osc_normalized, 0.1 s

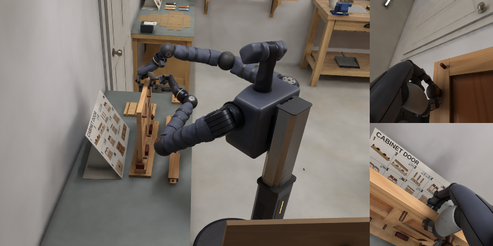R 606 193 359, 0 1 -100, 68 73 0, 18, tips 15 28 124, 24 61 125, 6 61 125, -10 43 56, -22 41 51. L 633 112 345, 68 73 7, -62 63 -47, 14, tips 15 -27 124, 15 -68 126, 7 -44 69, -9 -40 62, -20 -39 55. Base. Camera -714 1173 1268, 59 -57 -56, -67 -74 5

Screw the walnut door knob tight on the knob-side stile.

[0.000, 0.000, 0.000, 0.000, 0.000, 0.000, 0.94, 0.000, 0.000, 0.000, 0.000, 0.000, 0.000, 0.000, 0.000, 0.000, 0.000, 0.000, 0.000, 0.000, 0.000, 0.000, 0.001, -0.002, -0.001, 0.220, 0.225, 0.027, 1.00, 0.000, 0.000, 0.000, 0.000, 0.000, 0.000, 0.000, -0.001, -0.008, -0.003, -0.001, -0.006, -0.003, -0.001, -0.008, 0.000, 0.000, 0.000]
